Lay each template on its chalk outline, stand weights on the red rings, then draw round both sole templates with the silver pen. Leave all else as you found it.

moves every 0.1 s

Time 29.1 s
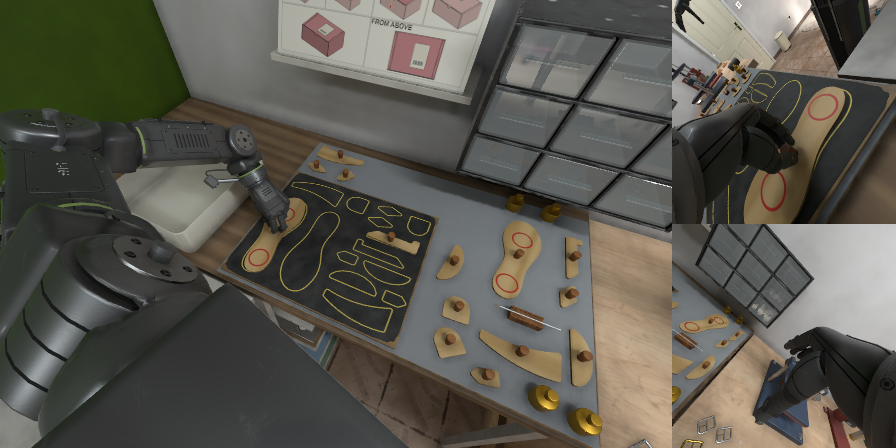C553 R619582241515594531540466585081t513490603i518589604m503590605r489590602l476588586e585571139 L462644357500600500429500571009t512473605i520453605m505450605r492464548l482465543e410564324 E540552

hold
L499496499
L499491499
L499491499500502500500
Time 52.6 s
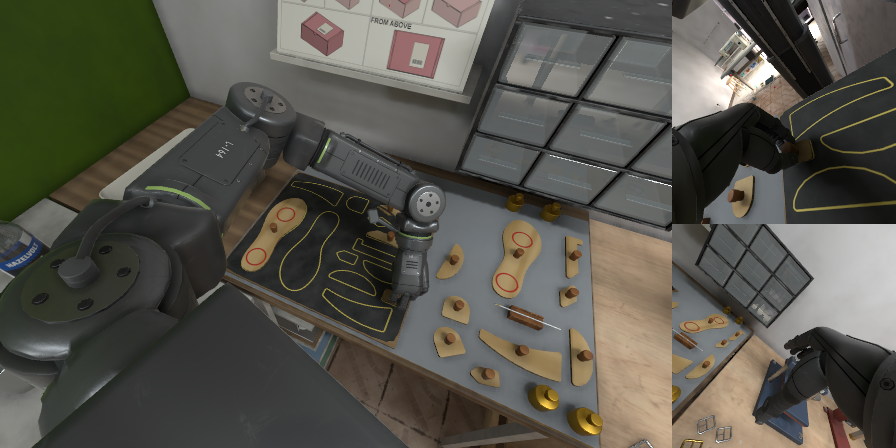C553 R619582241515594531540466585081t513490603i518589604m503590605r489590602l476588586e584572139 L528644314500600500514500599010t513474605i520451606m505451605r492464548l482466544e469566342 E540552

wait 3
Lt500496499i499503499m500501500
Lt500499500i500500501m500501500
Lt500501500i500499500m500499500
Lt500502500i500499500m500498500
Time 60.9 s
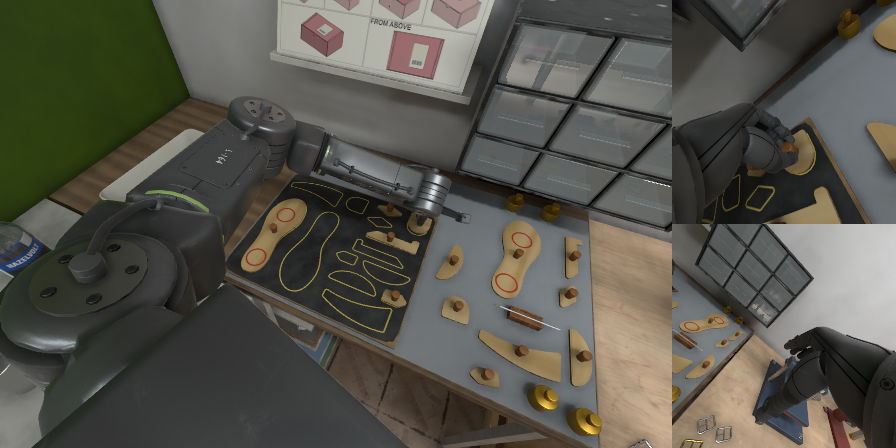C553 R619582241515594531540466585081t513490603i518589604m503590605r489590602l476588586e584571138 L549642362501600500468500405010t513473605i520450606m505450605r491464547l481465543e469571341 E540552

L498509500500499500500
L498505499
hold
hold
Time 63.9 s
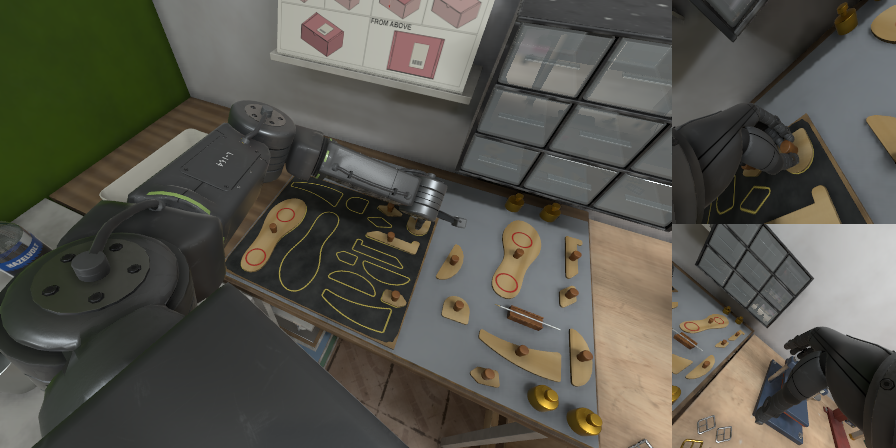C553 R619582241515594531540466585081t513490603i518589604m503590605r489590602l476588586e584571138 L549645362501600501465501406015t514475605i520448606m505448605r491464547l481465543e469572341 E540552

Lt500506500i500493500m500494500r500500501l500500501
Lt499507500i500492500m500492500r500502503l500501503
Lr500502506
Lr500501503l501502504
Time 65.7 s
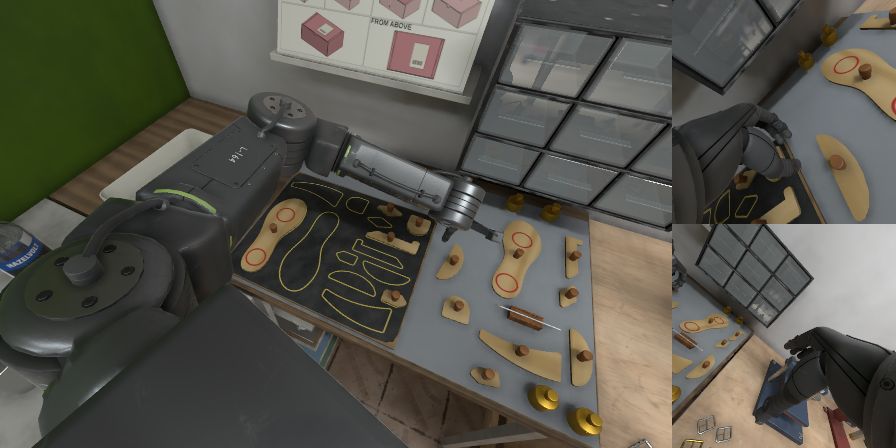C553 R619582241515594531540466585081t513490603i518589604m503590605r489590602l476588586e584571138 L562635345500600500450500414030t513482605i520439606m505439605r491467556l482467550e477569341 E540552

L551499437500525500500e544504486
L550499437500526499500e545504483
L550499437500527499500e545504480
L550500437500527500500e545503477
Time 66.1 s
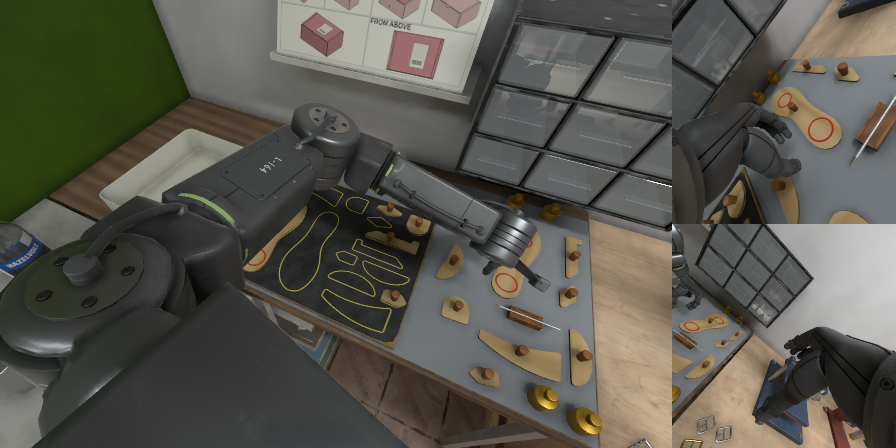C553 R619582241515594531540466585081t513490603i518589604m503590605r489590602l476588586e584571138 L580635324500600501426500432030t513482605i520439606m505439605r491467556l482468550e492570335 E540552

L550500437499527500500e546503473
L551500437499527500500e546503469
L551499437499525499500e545503465
L550501437500523499500e544510459
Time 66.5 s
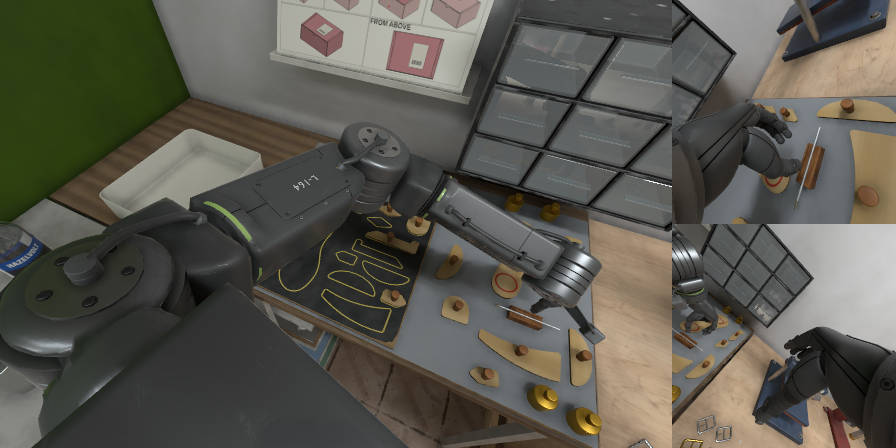C553 R618582241515594531540466585081t513490603i518589604m503590605r489590602l476588586e584571139 L597636303499600500409499458030t513482605i520439606m505439605r491467556l482468550e507571325 E540552

L548505440500520499500e538523453
L539512451500515499500e528533454
L527517464499510499500e518534460
L513515481e509525474
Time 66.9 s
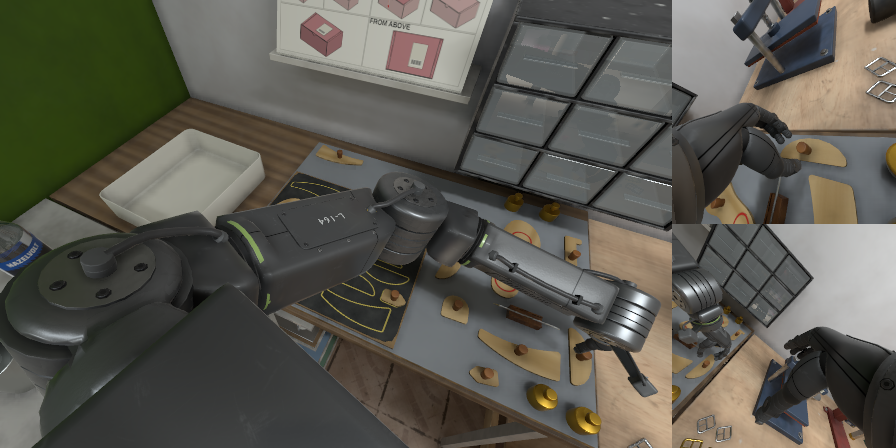C553 R618582241515594531540466585081t513490603i518589604m503590605r489590602l476588586e584571139 L610640287499600500403499474030t513482605i520439606m505439605r491467556l482468550e518579311 E540552

hold
hold
L499500501
hold
hold
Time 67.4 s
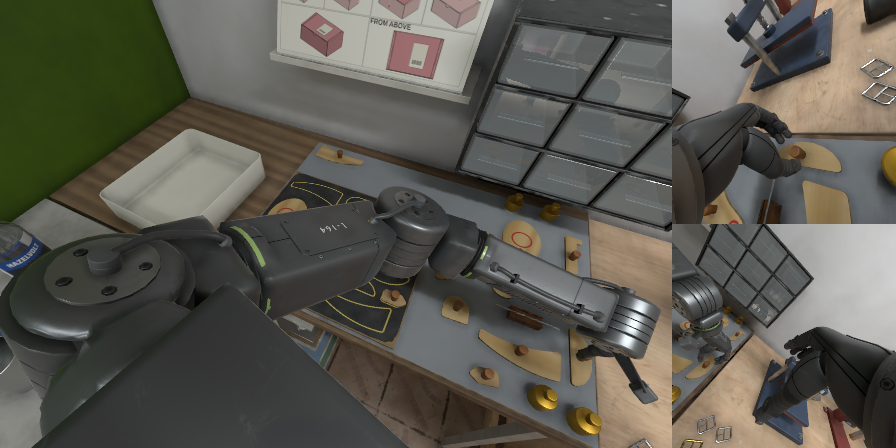C553 R618582241515594531540466585081t513490603i518589604m503590605r489590602l476588586e584571139 L611641286500600500403499475030t513482605i520439606m505439605r491467556l482468550e519582308 E540552

L498500500t500498500i500502500
L498506500t500494500i500506500m500505500
L498512501t500494500i500506500
L499514501t500494500i500506500m500505500e499513491
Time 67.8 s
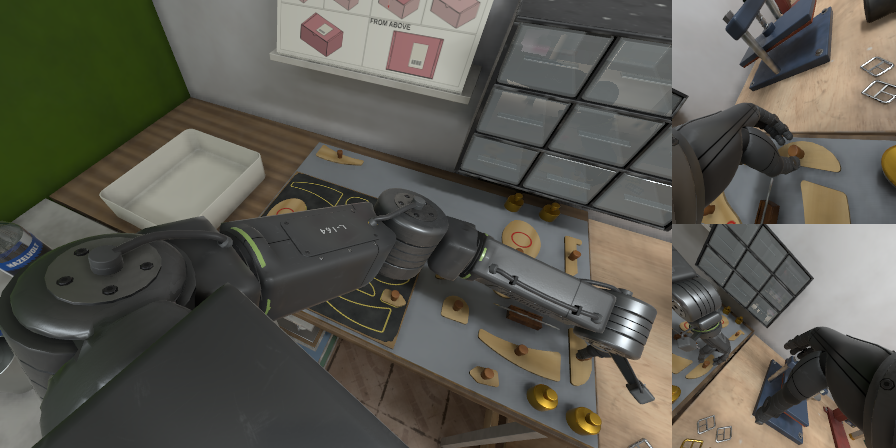C553 R618582241515594531540466585081t513490603i518589604m503590605r489590602l476588586e584571139 L611643286500600500403499475022t513478605i520444606m505443605r491467556l482468550e519583307 E540552

L499511501t500495500i500506500m500505500e499514491
Lt500495500i500506500m500505500
L498502500t500494500i500507500m500505500
Lt500499499i500502499m500505500
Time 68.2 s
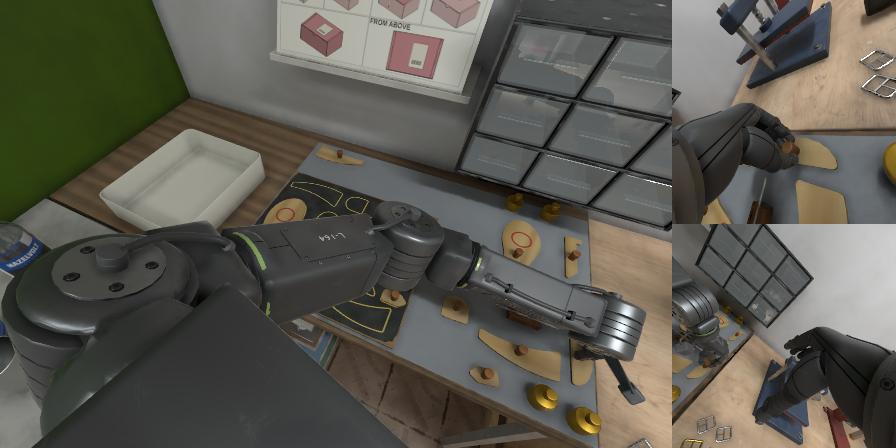C553 R618582241515594531540466585081t513490603i518589604m503590605r489590602l476588586e584571139 L611646286500600500403500475012t512474605i521449606m505449605r491467556l482468550e518587305 E540552

Lt500500499m500505500
Lt500495499i499505499m500501500
Lt501489498i499507499m500501499r500500499l500500499
Lt501488498r500500497l501500498
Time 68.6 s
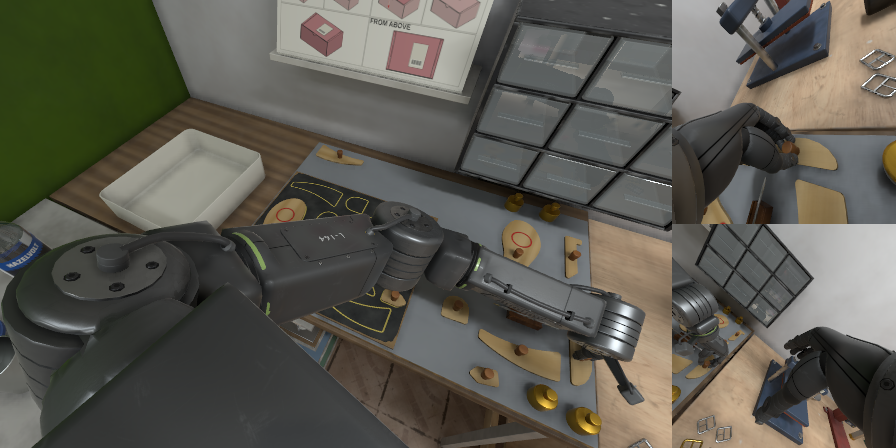C553 R618582241515594531540466585081t513490603i518589604m503590605r489590602l476588586e584571139 L611646286500600500403500475011t512474605i521450606m505451606r491467556l482468550e518587305 E540552

Lt501489497m500502498
L499500500i498507497l501500498
Lr500500498l500500498
Lr500500498l500500498
Lt502490497r500500498
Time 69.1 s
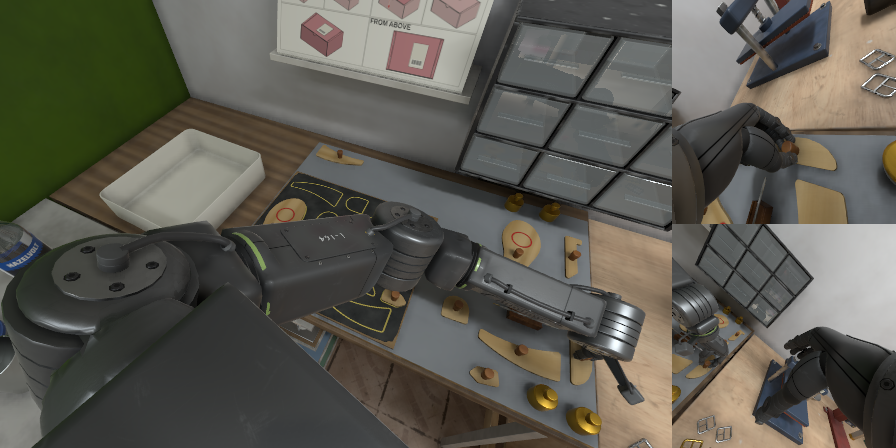C553 R618582241515594531540466585081t513490603i518589604m503590605r489590602l476588586e584571139 L611646286500600500403500475010t512473605i521450606m506451604r492467552l482467547e518587305 E540552

L496491501501501499500r500500498l500499498
L491478504501502499500t502489497i498508498
L477467511500508500500r500499498
L456466521500518500500t502489497m499503499l500499499
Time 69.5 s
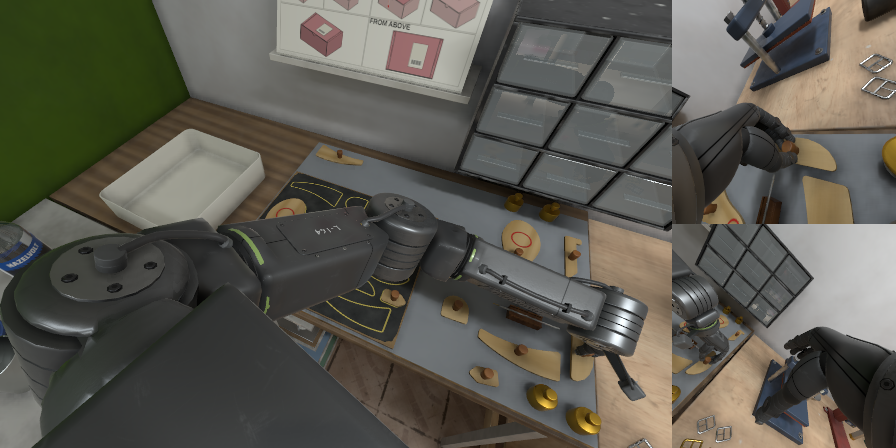C553 R618582241514594531540466585081t513490603i518589604m503590605r489590602l476588586e584571139 L608641287500600501403500477010t512472605i521450606m506450605r492467550l482466545e515585310 E540552

L438473531500529500500t502488497i498509497e444483563
L426484537499537500500r500499499l500499499e432481563
L421492539499542501500m500503499r500499499l500499499
L420497538499545501500r500499499
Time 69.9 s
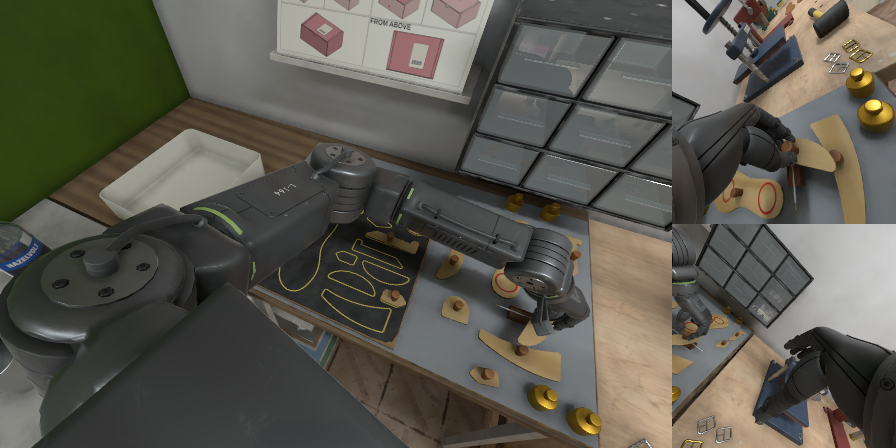C553 R618582241515594531540466585081t513490603i518589604m503590605r489590602l476588586e584571138 L587634298500600501401500515009t511472605i521450606m505451605r492465549l482465544e495579330 E540552

L421498538499547501500
L421499538499549500500
L421499538499549500500t503488496r500499499
L421499538499548500500
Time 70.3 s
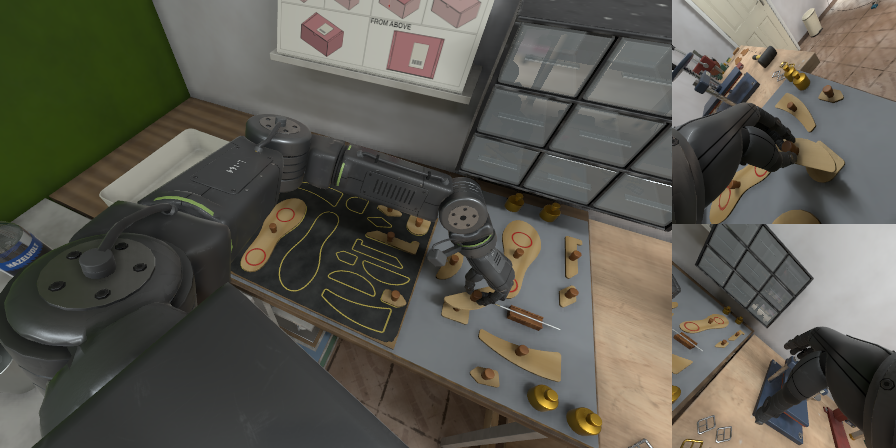C553 R619582241514594531540466585081t513490603i518589604m503590605r489590602l476588586e584571138 L561634311500600502423499564009t512472605i521450606m505451605r492465548l482465543e473575340 E540552

L421500538499545500500
L421502539499542501500e459494503
L428510535499536501500e466495501
L441520529499527501500
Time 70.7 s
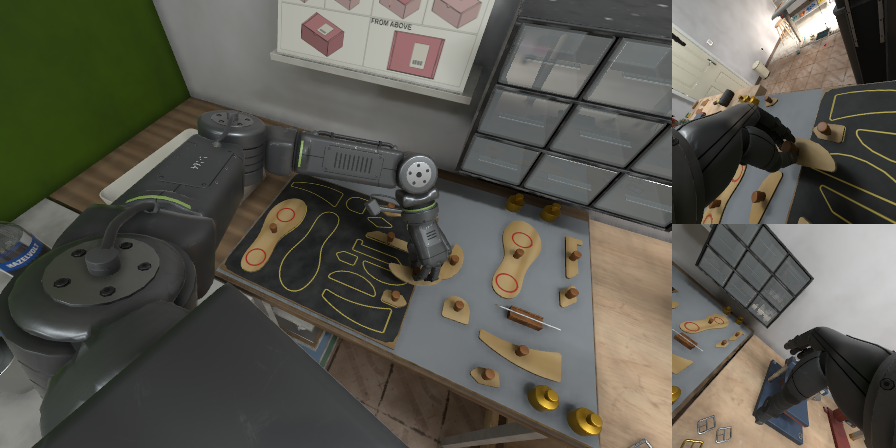C553 R619582241515594531540466585081t513490603i518589604m503590605r489590602l476588586e584571138 L536635324500600501463499593009t512472605i521450606m505451605r492464547l482465543e458574341 E540552

L459526519499517501500
L477524510
L490518504
L497512501
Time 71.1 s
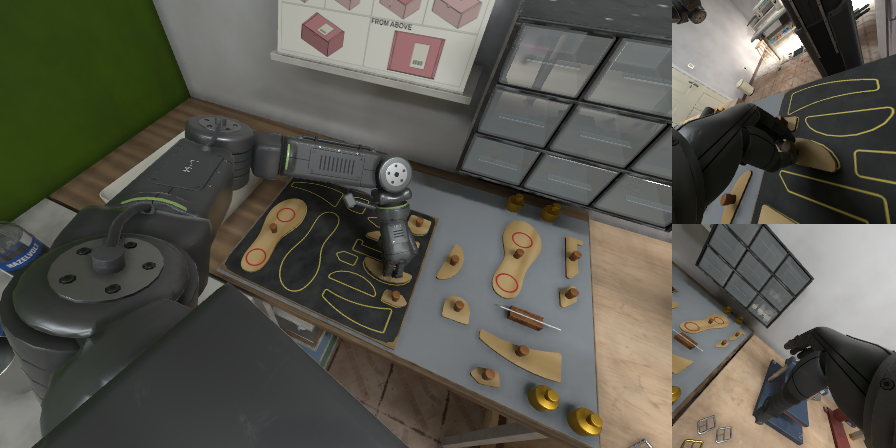C553 R619582241515594531540466585081t513490603i518589604m503590605r489590602l476588586e585571138 L525643329500600500477500597009t512472605i521450606m505451605r492464547l482465543e454576340 E540552

L499507500
hold
hold
hold
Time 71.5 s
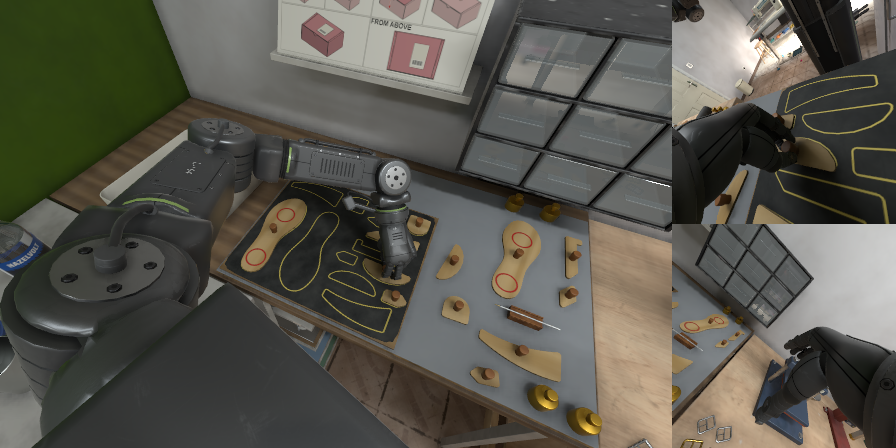C553 R619582241515594531540466585081t513490603i518589604m503590605r489590602l476588586e584571139 L525645329500600500477500597009t512472605i521450606m505451605r492464547l482465543e454577340 E540552

hold
L499500500
L498498500
L498498499501499500500
L498499499501498500500
L499499498500497500500
